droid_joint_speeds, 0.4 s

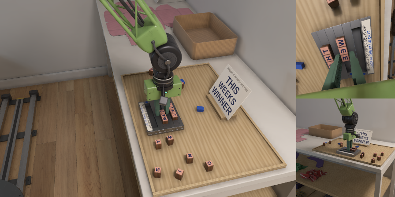R joints 2 45 101 0 35 85, 878 -28 30, 0 0 -100, -100 -6 0, 21. Torso joints 607. Camera 725 -653 651, 13 75 -65, 98 -17 -1

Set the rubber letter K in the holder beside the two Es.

[0.00, -0.01, 0.00, 0.00, 0.02, 0.00, 0.69, 0.000]
